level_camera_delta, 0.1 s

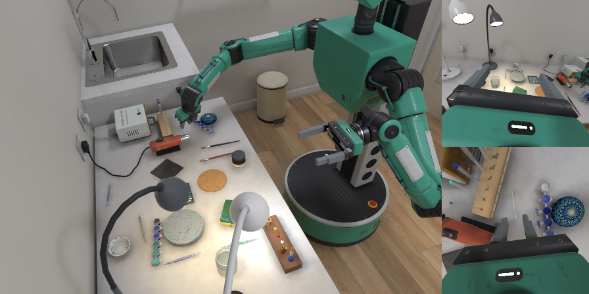R -233 882 1140, -28 91 31, 72 -1 70, 32. L 203 605 640, -97 11 -19, -19 5 98, 110. Base. Camera 1697, -5 67 74, 100 8 0

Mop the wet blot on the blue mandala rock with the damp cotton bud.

R500499501 L500500500500500500500 B500500500
